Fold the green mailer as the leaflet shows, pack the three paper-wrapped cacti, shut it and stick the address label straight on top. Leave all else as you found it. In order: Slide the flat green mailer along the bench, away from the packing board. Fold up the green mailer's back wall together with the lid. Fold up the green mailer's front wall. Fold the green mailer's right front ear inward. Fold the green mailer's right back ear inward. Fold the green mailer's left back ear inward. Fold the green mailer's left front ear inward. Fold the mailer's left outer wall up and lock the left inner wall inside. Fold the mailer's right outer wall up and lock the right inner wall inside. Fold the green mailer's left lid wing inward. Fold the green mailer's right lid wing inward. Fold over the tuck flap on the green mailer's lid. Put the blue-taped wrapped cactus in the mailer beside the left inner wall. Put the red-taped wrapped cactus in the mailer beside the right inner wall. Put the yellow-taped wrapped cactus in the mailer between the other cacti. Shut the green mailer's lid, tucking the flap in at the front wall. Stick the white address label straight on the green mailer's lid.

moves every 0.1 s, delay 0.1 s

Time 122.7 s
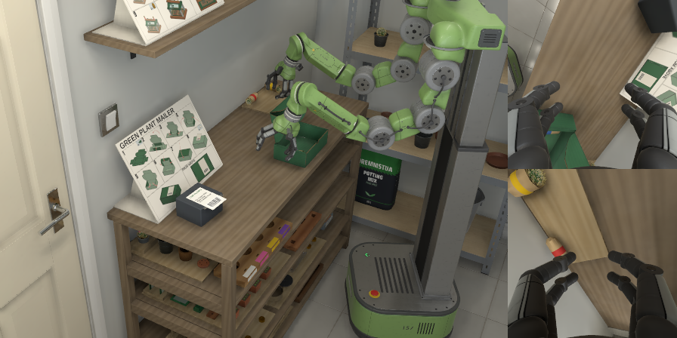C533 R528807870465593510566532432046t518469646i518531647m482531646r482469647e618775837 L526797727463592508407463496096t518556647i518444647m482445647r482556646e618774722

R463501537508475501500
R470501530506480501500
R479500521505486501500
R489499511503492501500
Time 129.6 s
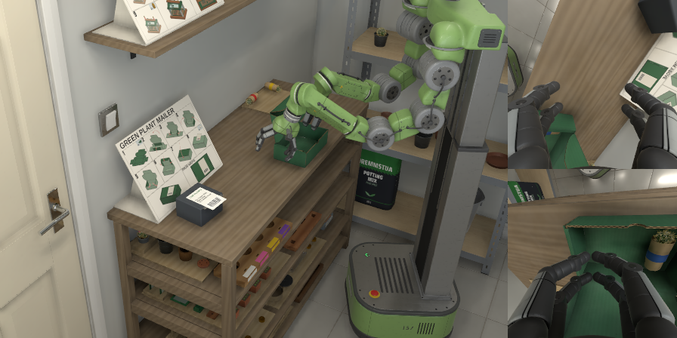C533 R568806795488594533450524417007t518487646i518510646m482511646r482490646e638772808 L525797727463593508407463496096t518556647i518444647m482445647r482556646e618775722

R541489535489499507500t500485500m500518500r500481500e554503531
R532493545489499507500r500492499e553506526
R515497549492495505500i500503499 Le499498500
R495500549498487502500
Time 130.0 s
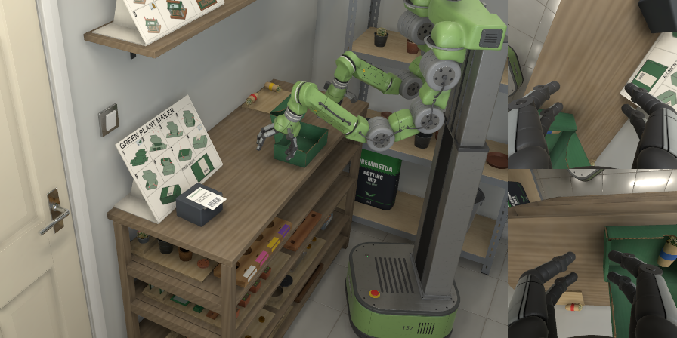C533 R583802811478596517452504412048t518467646i518532647m482533647r482468647e661774821 L526797727463592508407463496096t518556647i518444647m482445647r482556646e617775722

R477501545503481500500t500501500m500499500
R466503541507477499500m500499500
R462503539508475499500r500501500
R461503538508475499500i500499500m500499500
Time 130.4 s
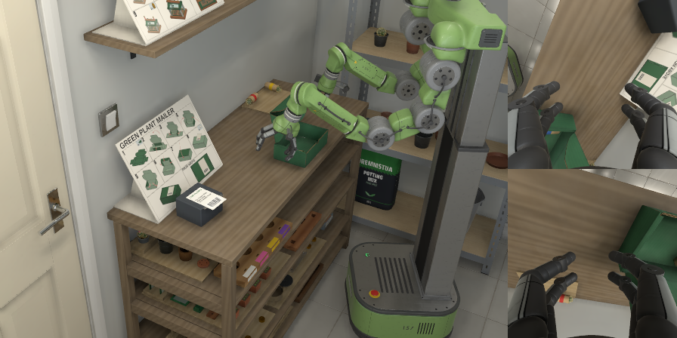C533 R572803829474596513480508402048t518468646i518532646m482532647r482467646e661775821 L526797727463593508407463496096t518556647i518444647m482445647r482556646e617775722

R461502538508475499500
R461502538508474499500
R461502538508474499500
R461503538508475499500
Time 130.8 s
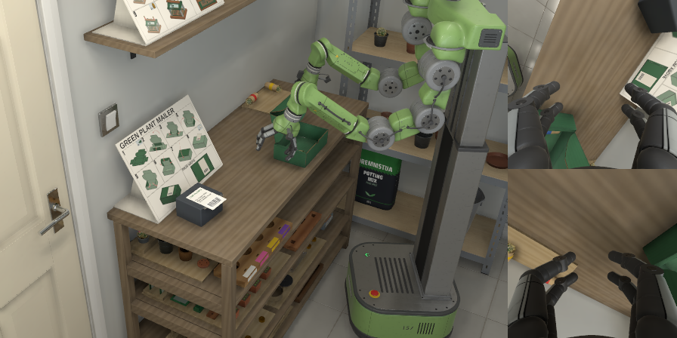C533 R552805848471595512523520405047t518468646i518531646m482532647r482468647e641773825 L526797727463592508407463496096t518556647i518444647m482445647r482556646e618775722

R460502538508475500500
R460502537508475500500
R461502538508474499500
R461502538507474499500
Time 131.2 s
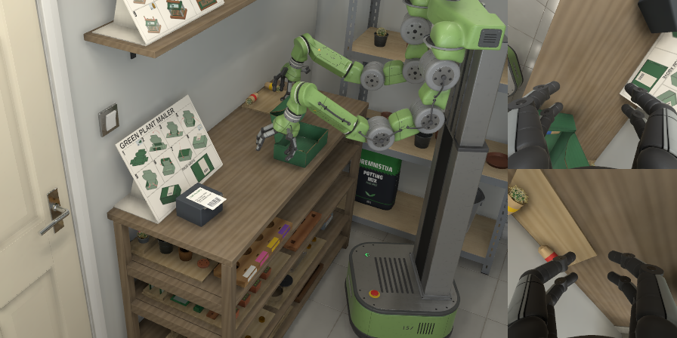C533 R537806862469594511553527419047t518468646i518531646m482532647r482468647e629770831 L526797727463592508407463496096t518556647i518444647m482445647r482556646e618775722

R461502537507475500500
R461501537508475500500
R465501533507477500500
R473500526506482500500
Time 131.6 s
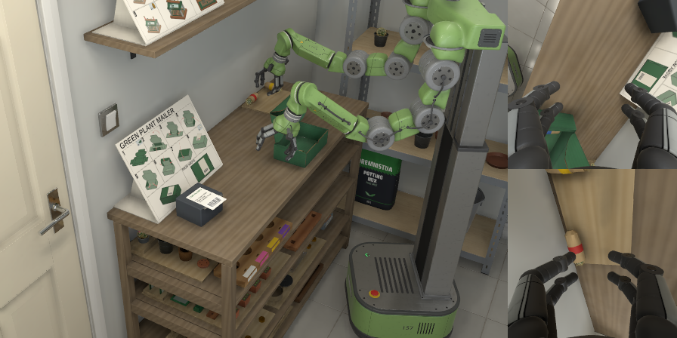C533 R519808878467594508579532448047t518468646i518531646m482532647r482468647e613762841 L526797727463592508407463496096t518556647i518444647m482445647r482556646e618775722

R484499516504489500500
R494498506
R500498501501499501500
R501498499
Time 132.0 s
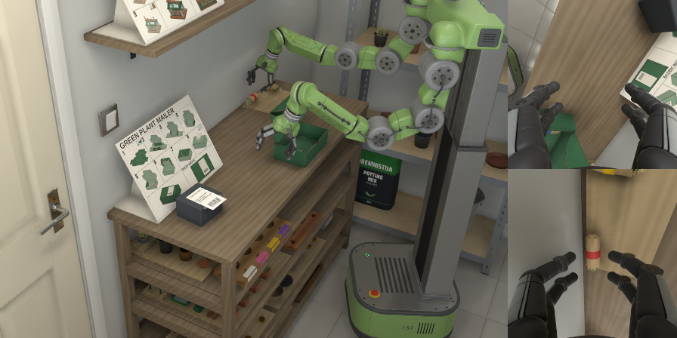C533 R513808884466594507585534460047t518468646i518531646m482532647r482468647e605756847 L526797727463593508407463496096t518556647i518444647m482445647r482556646e618775722

hold
hold
R497515500t500502500i500498500m500498500r500502500
R493530501500501500500t500505499i500492499m500492499r500508499
